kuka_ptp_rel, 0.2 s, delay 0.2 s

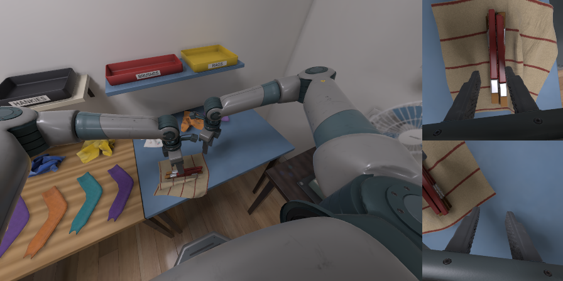R joints 87 44 -105 117 75 -70 35, 548 -186 70, 10 8 -99, 66 -75 0, 45. L joints 88 12 -108 106 83 -73 1, 499 -28 58, 0 0 -100, -100 9 0, 43. Torso joints 708. Base. Head -23 49. Camera 128 -32 650, 60 -25 -76, -38 -92 0

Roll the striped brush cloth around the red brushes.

R: PTP_REL {A1 -0.20, A2 -2.13, A3 -0.17, A4 -2.28, A5 1.20, A6 -1.07, A7 -0.19}
L: PTP_REL {A1 -0.33, A2 2.08, A3 0.30, A4 -2.19, A5 0.88, A6 -0.12, A7 3.33}
